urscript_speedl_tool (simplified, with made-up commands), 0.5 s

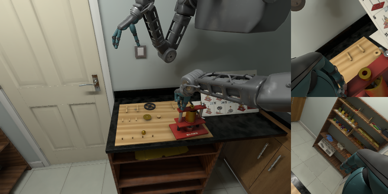R -95 124 723, 0 100 0, -94 0 -35, 96, tips 15 -12 123, 21 106 124, 4 106 125, -13 107 122. L 185 413 580, 0 100 -1, 11 -1 -99, 7, tips 14 -36 124, 24 -58 125, 6 -58 124, -10 -42 56. Base. Camera 1465, -1 51 86, 100 2 0

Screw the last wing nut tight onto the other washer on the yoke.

right: speedl(in_tool([0.000, 0.000, 0.000, 0.00, 0.00, 0.00]), a=5)
right: rq_move(0)
right: set_thumb([0.000, 0.000, 0.000])
right: set_index([0.000, 0.000, 0.000])
right: set_middle([0.000, 0.000, 0.000])
right: set_ring([0.000, 0.000, 0.000])
left: speedl(in_tool([-0.001, 0.003, 0.000, -0.01, 0.00, 2.04]), a=5)
left: rq_move(255)
left: set_thumb([0.000, 0.010, 0.004])
left: set_index([0.000, -0.001, 0.002])
left: set_middle([0.001, -0.004, 0.003])
left: set_ring([0.000, 0.000, 0.000])
set_base([0.000, 0.000, 0.000])
